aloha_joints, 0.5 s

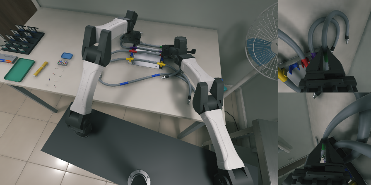R joints 29 85 25 8 80 -81, 719 56 50, 67 58 -47, -51 -10 -85, 12. L joints 1 60 53 37 88 -83, 677 331 57, 50 -3 -86, 86 11 49, 12. Camera 14 21 707, 44 16 -89, 34 -94 0
[0.013, 1.048, 0.920, 0.649, 1.543, -1.447, 0.15, 0.512, 1.480, 0.444, 0.146, 1.391, -1.408, 0.16]

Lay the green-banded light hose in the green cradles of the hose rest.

[0.013, 1.096, 0.902, 0.629, 1.549, -1.444, 0.02, 0.510, 1.525, 0.394, 0.146, 1.385, -1.410, 0.03]
